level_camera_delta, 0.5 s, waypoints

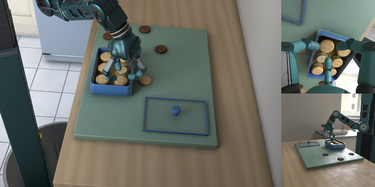R -27 840 887, -8 99 -7, -97 -6 24, 44, tips 0 -30 136, 26 15 137, -26 15 137. Base. Camera 1829, 3 72 70, 100 -4 0

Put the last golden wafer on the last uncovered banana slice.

R582502532508483493504t500498500i502501500m498501500 B500500500
